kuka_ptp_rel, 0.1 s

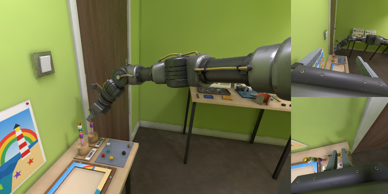R joints 77 24 -88 42 -40 3 -102, 805 -259 144, 56 31 -77, 48 -88 0, 15. L joints 63 45 -23 123 -64 1 -89, 536 147 503, 45 -86 -24, -89 -44 -9, 110. Torso joints 789. Camera 180 79 524, 59 -71 -37, -76 -65 2

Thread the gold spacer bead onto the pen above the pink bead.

R: PTP_REL {A1 -0.12, A2 -0.34, A3 -0.15, A4 -0.72, A5 0.15, A6 0.35, A7 -0.19}
R: GRIP(24.9)
L: PTP_REL {A1 -0.02, A2 -0.01, A3 -0.01, A4 -0.06, A5 0.01, A6 0.02, A7 -0.06}
